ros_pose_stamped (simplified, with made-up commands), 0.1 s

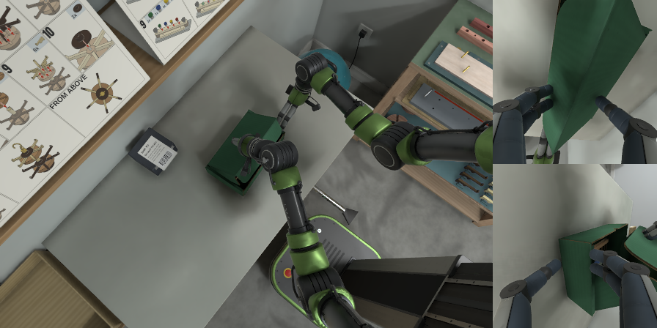R 538 -222 64, -5 75 -66, -5 66 75, 42, tips 0 -29 146, 12 30 147, -12 30 147. L 545 -57 147, 18 -21 -96, 96 27 12, 62, tips 0 40 146, 12 -40 146, -12 -39 146. Base. Camera 336 222 1159, 18 -22 -96, -78 -63 -1
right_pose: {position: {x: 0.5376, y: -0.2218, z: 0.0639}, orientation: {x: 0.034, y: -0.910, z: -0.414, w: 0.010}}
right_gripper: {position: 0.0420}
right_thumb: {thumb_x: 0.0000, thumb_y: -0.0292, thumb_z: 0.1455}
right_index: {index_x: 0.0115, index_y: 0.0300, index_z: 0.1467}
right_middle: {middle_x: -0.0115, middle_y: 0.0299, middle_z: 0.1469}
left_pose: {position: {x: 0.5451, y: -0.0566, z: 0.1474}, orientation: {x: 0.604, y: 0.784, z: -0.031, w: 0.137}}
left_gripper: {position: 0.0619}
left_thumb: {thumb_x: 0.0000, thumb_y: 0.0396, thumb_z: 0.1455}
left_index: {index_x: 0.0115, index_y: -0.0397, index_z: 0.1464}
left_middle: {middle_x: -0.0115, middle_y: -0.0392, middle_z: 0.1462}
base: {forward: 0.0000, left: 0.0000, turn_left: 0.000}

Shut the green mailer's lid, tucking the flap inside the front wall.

right_pose: {position: {x: 0.5363, y: -0.2211, z: 0.0556}, orientation: {x: 0.032, y: -0.914, z: -0.405, w: 0.013}}
right_gripper: {position: 0.0268}
right_thumb: {thumb_x: 0.0000, thumb_y: -0.0293, thumb_z: 0.1455}
right_index: {index_x: 0.0115, index_y: 0.0138, index_z: 0.1438}
right_middle: {middle_x: -0.0115, middle_y: 0.0148, middle_z: 0.1440}
left_pose: {position: {x: 0.5468, y: -0.0566, z: 0.1125}, orientation: {x: 0.607, y: 0.776, z: 0.011, w: 0.171}}
left_gripper: {position: 0.0603}
left_thumb: {thumb_x: 0.0000, thumb_y: 0.0388, thumb_z: 0.1456}
left_index: {index_x: 0.0115, index_y: -0.0366, index_z: 0.1474}
left_middle: {middle_x: -0.0115, middle_y: -0.0376, middle_z: 0.1463}
base: {forward: 0.0001, left: -0.0001, turn_left: 0.000}
